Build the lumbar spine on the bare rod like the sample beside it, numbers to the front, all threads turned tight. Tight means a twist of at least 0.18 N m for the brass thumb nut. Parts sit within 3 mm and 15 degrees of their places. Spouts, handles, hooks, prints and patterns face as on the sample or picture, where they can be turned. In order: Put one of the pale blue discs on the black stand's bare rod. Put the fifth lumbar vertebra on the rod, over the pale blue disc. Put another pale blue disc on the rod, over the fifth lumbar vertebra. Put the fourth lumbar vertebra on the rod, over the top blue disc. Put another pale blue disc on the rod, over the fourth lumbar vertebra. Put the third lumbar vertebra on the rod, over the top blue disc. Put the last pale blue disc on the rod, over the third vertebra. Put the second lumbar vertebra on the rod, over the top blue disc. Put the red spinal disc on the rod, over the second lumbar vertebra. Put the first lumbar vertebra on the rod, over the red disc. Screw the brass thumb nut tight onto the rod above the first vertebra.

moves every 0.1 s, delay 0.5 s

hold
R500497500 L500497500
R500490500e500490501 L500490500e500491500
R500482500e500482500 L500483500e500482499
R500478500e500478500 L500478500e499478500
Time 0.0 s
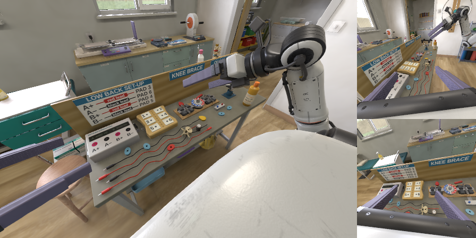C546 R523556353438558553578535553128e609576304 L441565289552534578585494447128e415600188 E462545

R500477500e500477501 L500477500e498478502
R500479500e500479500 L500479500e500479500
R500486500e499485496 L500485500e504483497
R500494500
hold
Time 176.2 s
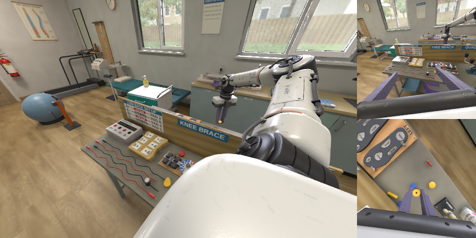C534 R573610407500600501598500519025e586519337 L425569262522534591598494479128e435603159 E442534

R538468482500493500500
R540469481500493500500
R542471480499494500500
R541475481499494500500
R539483482500494499500
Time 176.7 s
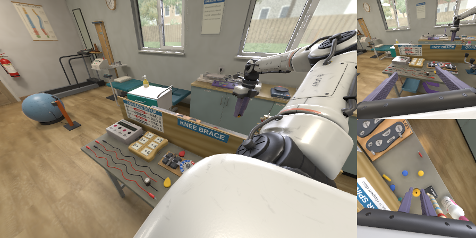C534 R593591397500600500595500531025e594507323 L425569262522534591598494479128e435604159 E442534

R534492484500494499500
R520502490
R507509497
R501508500
hold
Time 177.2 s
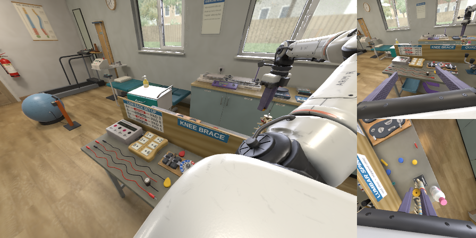C534 R616574386499600500590501543025e599504313 L425569262522534591598494479128e435604158 E442534

hold
hold
R498501503
R497502505
R497503506
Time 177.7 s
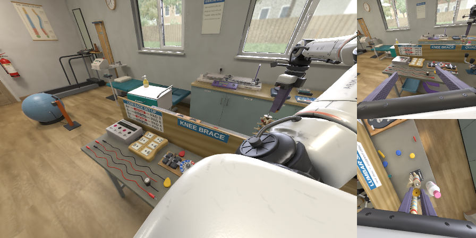C535 R626575381500600500588500548025e602505310 L425569261522535591598494479128e435604158 E442534

R497504506
R497506505
R498507504
R499504502
hold
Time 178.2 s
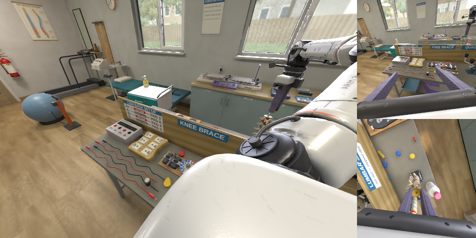C535 R625576383500600500588500548025e601506311 L425569262522535591598494479128e435604158 E442534

hold
R500501500
R500504500
R500505500
R500505500
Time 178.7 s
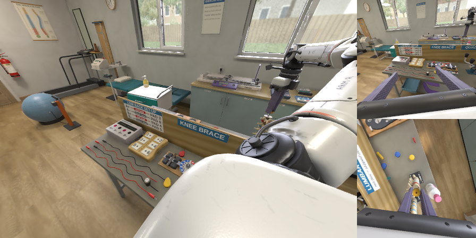C535 R624578385500600500588500548025e601507314 L425569262522535591598494479128e435604158 E442534

R500505500
R500505500
R500505500
R500506500
R500506500
R500500500
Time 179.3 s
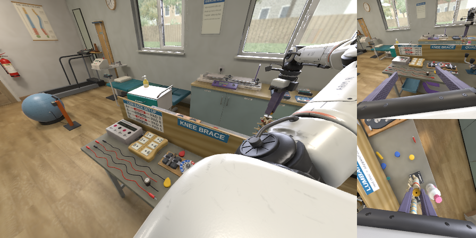C535 R624580385500600500588500548025e601508314 L425569262522535591598494479128e435604158 E442534

hold
hold
hold
hold
hold
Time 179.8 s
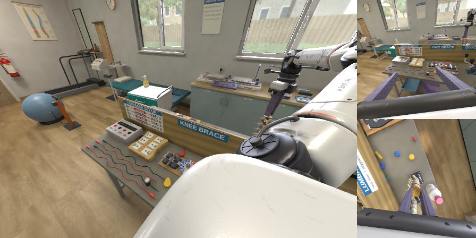C534 R624583385500600500588500547025e602509314 L425569262522534591598494479128e435604159 E442534

R499500501500520500492
R499500501500541500500
R499500501500548500500
R499500500500550500500
R499500500500551500500
R498500500500550500500
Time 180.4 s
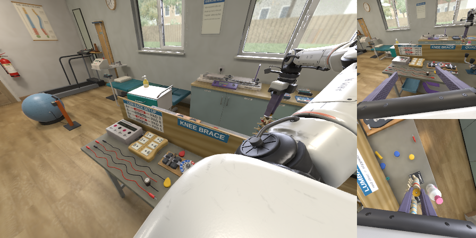C534 R624583385500600500590500544025e601508314 L425569262522534591598494479128e435604158 E442534

R498500501500550500500
R498500501500551500500
R497500501500551500500
R497500501500550500500
R497500502500550500500
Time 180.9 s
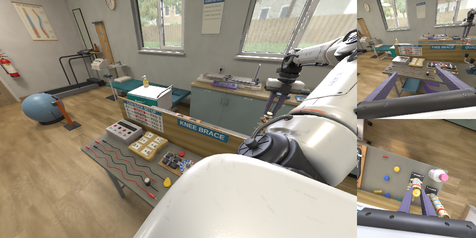C534 R624583385500600500588500453025e598504315 L425569262522534591598494479128e435604158 E442534

R497500502500550501500
R497500502500551501500
R497500503500551500500e491496507
R497500503500550500500
R497500504501550501500
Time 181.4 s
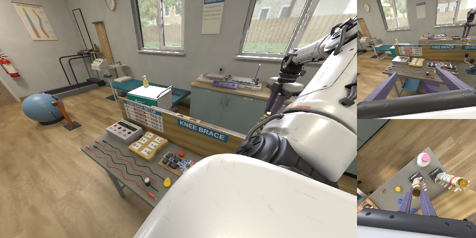C534 R624583385501600500511500401025e593499318 L425569262522534591598494479128e435604159 E442534

R497500504501551501500
R498500504501547500500
R498500504501529500500
hold
hold
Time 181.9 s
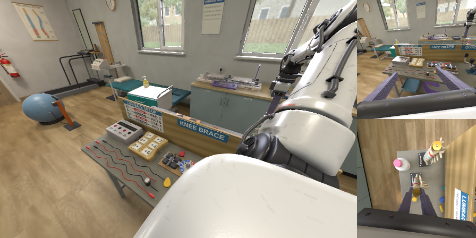C534 R624583384501600499424500435025e587497322 L425569262522534591598494479128e435604159 E442534

hold
R500500501500500500500
hold
hold
hold
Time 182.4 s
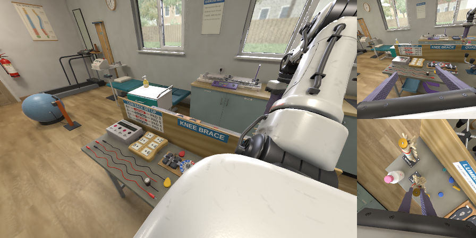C534 R624583384500600499401500485025e583496325 L425569262522534591598494479128e435604159 E442534

R500500500500500500500
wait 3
R499500502500497500511
R499500504501491500500
R499500504501474500500
R499500504501457501500
R500500502500450500500
R500500500500449500500
R500500499500449500500
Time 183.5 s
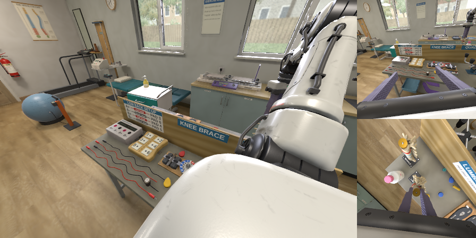C534 R624583384500600499401500484025e583496325 L425569262522534591598494479128e435604158 E442534

R500500500501449500500
R500500500500449500500
R500500500500449500500
R500500500500450500500
R500500500500450500500
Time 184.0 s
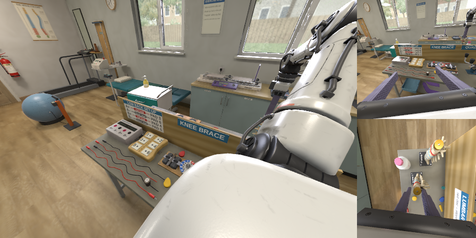C534 R623583385500600500440500420036e588497322 L425569262522534591598494479128e435604158 E442534

R500500500500449500500
R500500500500449500500
R500500500500449500500
R500500500500449500500
R499500500500449500500
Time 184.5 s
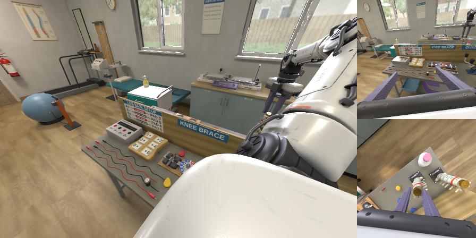C535 R624583385500600500533500405036e593500318 L425569262522534591598494479128e435604158 E442534

R500500500500450500500
R500500500500450500500
R500500500500449500500
R500501500500449500500
R500501500500449500500e507511498
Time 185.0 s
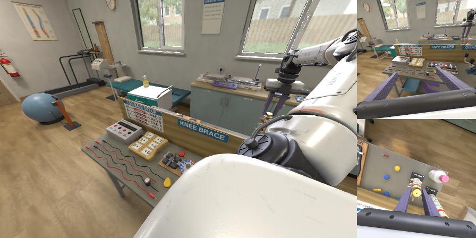C534 R624583385500600500597500475036e598504315 L425569262522534591598494479128e435604158 E442534

R500500500500449500500
R500500500500449500500
R500500500499450500500
R500500500500450500500
R500500500500449500500
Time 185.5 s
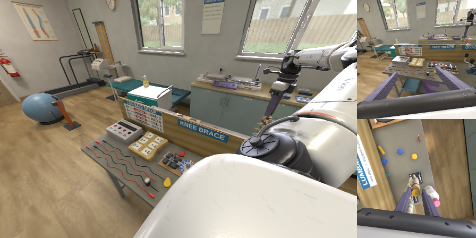C534 R624583385500600500575500566036e602509313 L425569262522534591598494479128e435604158 E442534

R500500499500453500481
hold
R500500500500499499500
R500499500500505499500
hold
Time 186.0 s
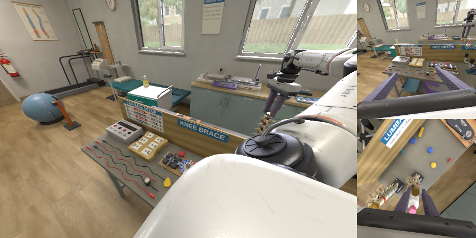C535 R624583385500600500487500599036e604513312 L425569261522535591598494479128e435604158 E442534

hold
hold
hold
hold
R499500502501520501500
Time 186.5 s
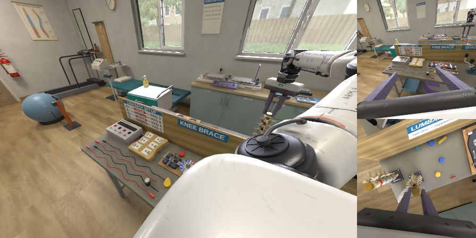C534 R624583384501600499451501587026e605514312 L425569262522534591598494479128e435604158 E442534

R499500502501541501500
R499500502501549500500
R499500502501550500500
R499500502501550501500e498496501
R499500502501551500500
R499500502501551500500
R499500502501551500500
